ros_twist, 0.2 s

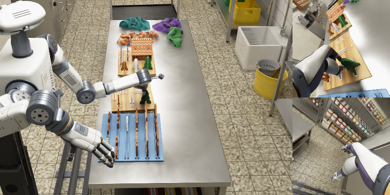R 365 -507 1430, 0 0 -100, 100 0 0, 96, tips 15 -12 123, 21 106 124, 4 106 125, -13 107 122, -28 104 102. L 523 499 948, 1 8 -100, 19 -98 -7, 0, tips 15 -35 124, 17 -55 126, 6 -46 63, -10 -43 56, -22 -40 52. Base. Camera 511 -1254 2189, 1 81 -59, 100 -1 1

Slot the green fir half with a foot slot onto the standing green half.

right_twist: {linear: {x: 0.000, y: 0.000, z: 0.000}, angular: {x: 0.00, y: 0.00, z: 0.00}}
right_gripper: {position: 0.096}
right_thumb: {thumb_x: 0.000, thumb_y: 0.000, thumb_z: 0.000}
right_index: {index_x: 0.000, index_y: 0.000, index_z: 0.000}
right_middle: {middle_x: 0.000, middle_y: 0.000, middle_z: 0.000}
right_ring: {ring_x: 0.000, ring_y: 0.000, ring_z: 0.000}
right_little: {little_x: 0.000, little_y: 0.000, little_z: 0.000}
left_twist: {linear: {x: 0.000, y: 0.000, z: 0.000}, angular: {x: 0.00, y: 0.00, z: 0.00}}
left_gripper: {position: 0.006}
left_thumb: {thumb_x: -0.002, thumb_y: 0.024, thumb_z: 0.001}
left_index: {index_x: -0.001, index_y: -0.025, index_z: 0.001}
left_middle: {middle_x: 0.000, middle_y: 0.000, middle_z: 0.000}
left_ring: {ring_x: 0.000, ring_y: 0.000, ring_z: 0.000}
left_little: {little_x: 0.000, little_y: 0.000, little_z: 0.000}
cmd_vel: {linear: {x: 0.000, y: 0.000}, angular: {z: 0.00}}
